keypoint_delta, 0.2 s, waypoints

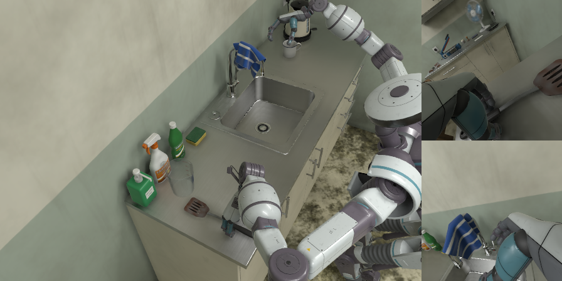R 271 1081 1691, -39 68 -62, -84 0 54, 81, tips 21 7 153, 30 108 154, 6 108 154. L -12 1376 810, -1 100 -1, 53 1 85, 43, tips 22 -26 153, 30 -90 155, 6 -90 154. Camera 1397, -6 73 68, 100 8 0

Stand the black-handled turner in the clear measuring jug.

R500500500503501497495501502t500499500i500500500m500500500 L500502500498501496503500503t500499500i500502500m500501500
